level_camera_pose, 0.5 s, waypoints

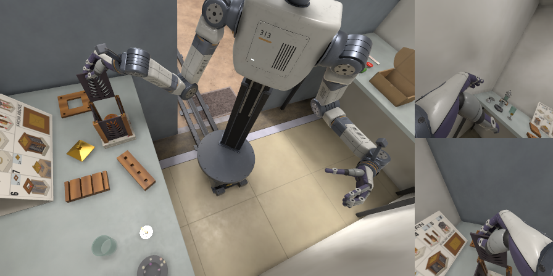R -355 547 564, -71 65 -25, -44 -14 89, 0, tips 15 38 124, 21 53 125, 4 52 124, -13 51 122, -27 51 109. L 505 598 221, -98 19 -6, 2 40 92, 96, tips 15 12 123, 21 -106 124, 4 -106 125, -13 -107 122, -28 -104 102. Base. Camera 855, 10 85 52, 99 -12 0
R411637391429565475456486589000t500500500i500500500m500500500r500500500l500500500 L626650305402519494502540592096t500500500i500500500m500500500r500500500l500500500 B500500500

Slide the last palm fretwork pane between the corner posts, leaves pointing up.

R411659391t499509497i499494498m500498499r500499499
